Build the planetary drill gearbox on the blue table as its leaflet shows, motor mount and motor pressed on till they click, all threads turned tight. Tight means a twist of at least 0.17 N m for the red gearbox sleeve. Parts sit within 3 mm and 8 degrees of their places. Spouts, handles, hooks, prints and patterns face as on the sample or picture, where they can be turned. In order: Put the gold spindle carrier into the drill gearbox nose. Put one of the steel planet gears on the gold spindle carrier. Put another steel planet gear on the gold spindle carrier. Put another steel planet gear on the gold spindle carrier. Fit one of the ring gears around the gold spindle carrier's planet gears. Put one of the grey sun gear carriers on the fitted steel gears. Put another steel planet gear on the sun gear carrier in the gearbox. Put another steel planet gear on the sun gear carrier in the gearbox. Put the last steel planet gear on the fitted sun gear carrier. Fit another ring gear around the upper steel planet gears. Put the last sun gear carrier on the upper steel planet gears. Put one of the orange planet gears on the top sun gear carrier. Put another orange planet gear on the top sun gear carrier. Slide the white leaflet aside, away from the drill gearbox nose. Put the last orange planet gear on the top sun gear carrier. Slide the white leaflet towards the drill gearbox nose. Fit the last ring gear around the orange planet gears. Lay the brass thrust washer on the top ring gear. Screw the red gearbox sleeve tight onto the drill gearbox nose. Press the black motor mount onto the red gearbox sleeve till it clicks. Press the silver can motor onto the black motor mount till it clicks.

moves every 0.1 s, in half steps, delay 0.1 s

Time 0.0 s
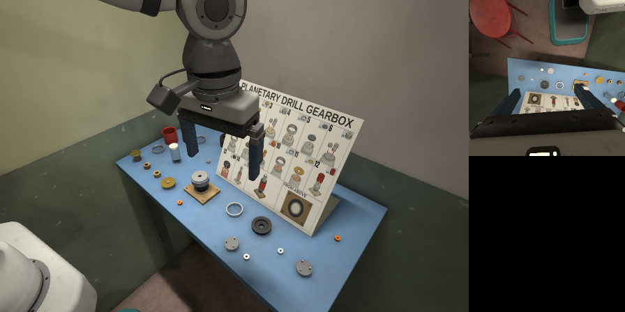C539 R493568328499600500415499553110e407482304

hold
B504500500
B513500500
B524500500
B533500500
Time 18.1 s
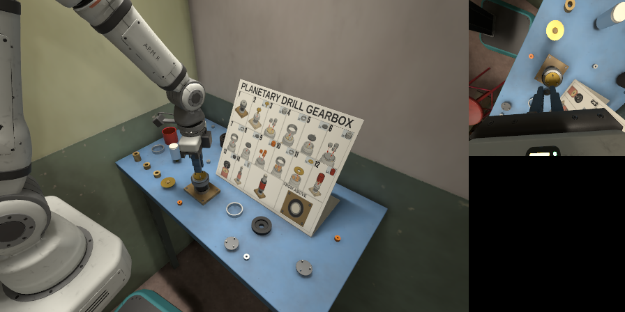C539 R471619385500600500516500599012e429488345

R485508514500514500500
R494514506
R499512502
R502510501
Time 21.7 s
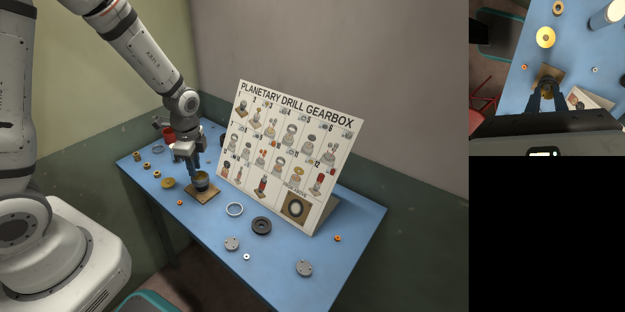C539 R468625387500600500525500597024e430490350

R531500449
R541514431
R548520419
R550522416
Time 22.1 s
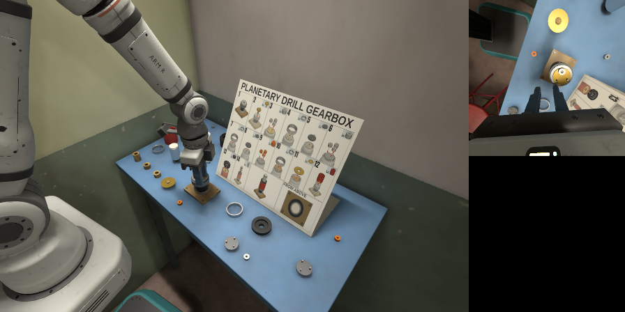C539 R475626376500600500525500597024e432489345

R553522415
R551522414
R551522414
R551522414
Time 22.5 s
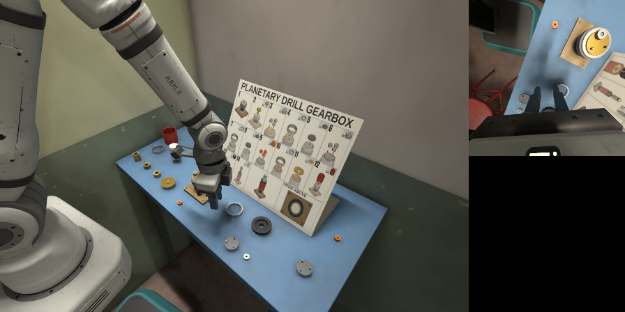C539 R486630357500600501525499597024e441491339

R553522415
R554520418
R551520419
R544522431
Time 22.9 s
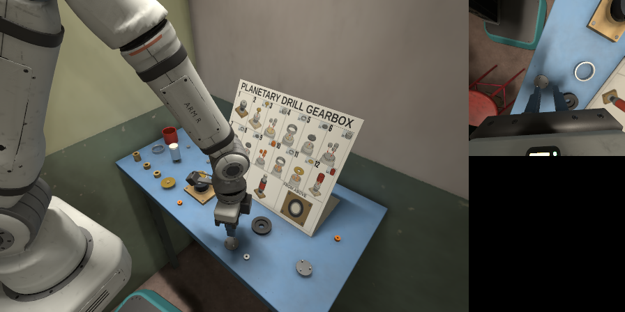C539 R495634342500600501525499597024e450495331

R533524445
R521524466
R510522483
R503516495
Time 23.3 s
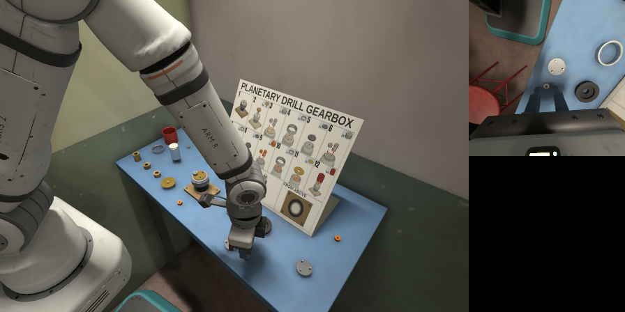C539 R503640329500600501525499597024e458499325

hold
hold
hold
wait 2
R500508500
